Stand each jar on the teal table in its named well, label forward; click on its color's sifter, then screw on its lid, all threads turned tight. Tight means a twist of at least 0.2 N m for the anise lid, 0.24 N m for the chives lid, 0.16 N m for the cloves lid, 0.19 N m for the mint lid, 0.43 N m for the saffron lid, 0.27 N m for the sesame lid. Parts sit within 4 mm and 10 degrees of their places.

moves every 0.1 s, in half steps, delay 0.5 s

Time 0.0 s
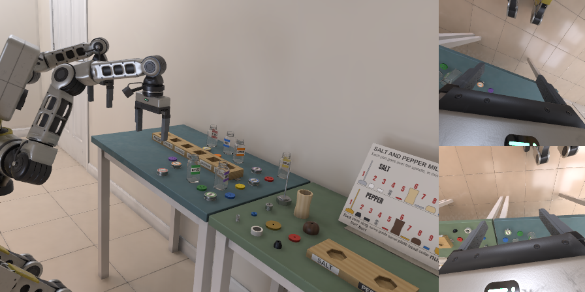C518 R454592548500600500423500564110e386556561 L393588621500600500423500564110e327562612

hold
R500496500 L500496500
R500488500e500488500 L500488500e500488500
R500476500e500472500 L500476500e497472501
R500464500e500462500 L500462500e500462500
R500454500e501460498 L500454500e504462500
R500448500e504458497 L500450500e509466500
R500454500e501460498 L500454500e505464498
R500460500e500460500 L500460500e501462498
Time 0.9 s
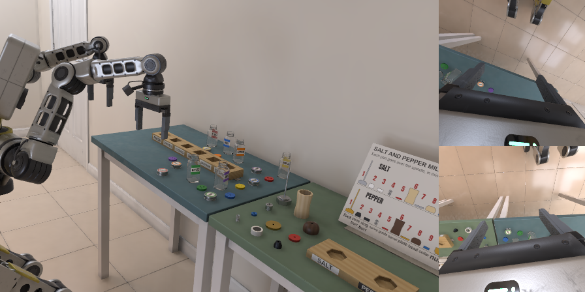C518 R454589548500600500423500564110e386553561 L393585621500600500423500564110e327560612

R500462500e500460500 L500462500e500462500
R500464500e499462502 L500464500e500460500
R500462500e499462502 L500462500e500462500
R500464500e499462502 L500462500e500460500
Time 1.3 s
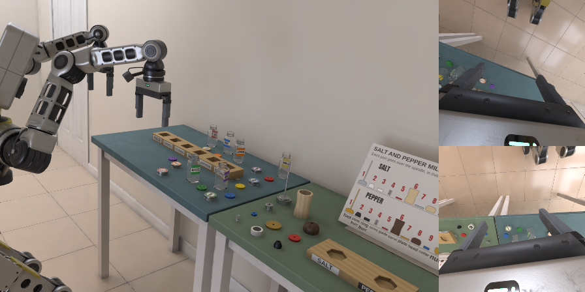C518 R454578548500600500423500564110e386544560 L393574621500600500423500564110e328551612

R500464500e500460500 L500462500e500460500
R500462500e500460500 L502462501e499460502
R500460500e500460500 L500460500e500460500
R500460500e500460500 L500460500e500460500
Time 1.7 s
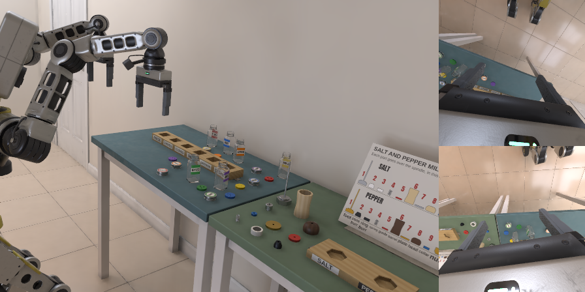C518 R454569548500600500423500564110e386535560 L393566621500600500423500564110e328543611

R500460500e500460500 L500460500e500460500
R500460500e500460500 L500462500e500460500
R500466500e499462502 L500466500e496458500
R500476500e498464504 L500476500e490454502
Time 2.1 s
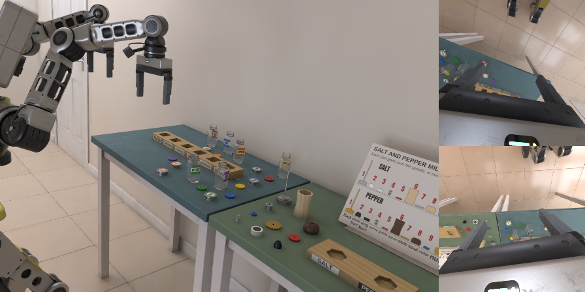C518 R454561548500600500423500564110e386526560 L393557621500600500423500564110e328534612

R500488500e498478504 L500488500e493472501
hold
hold
hold
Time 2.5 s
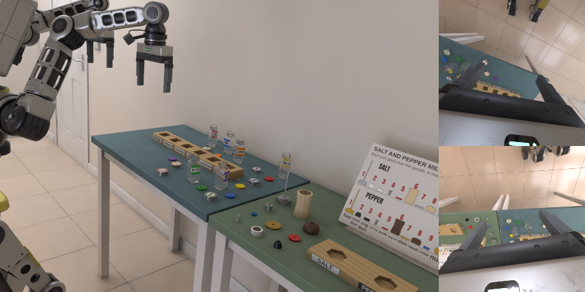C518 R454552548500600500423500564110e386517560 L393549621500600500423500564110e328525612

hold
R500500500 B501500499
B505500493
B511500483
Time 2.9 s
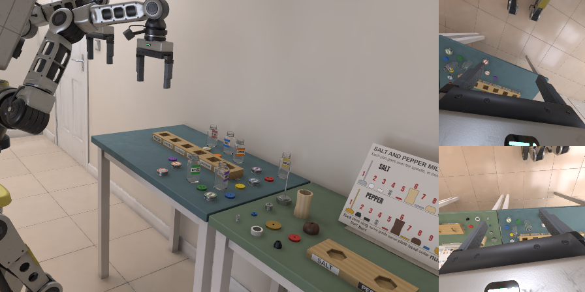C518 R454551548500600500423500564110e386515561 L393547621500600500423500564110e327521612

B518500472
R503500499 B525499463
L503500499 B531498454
B536498445
B540498438
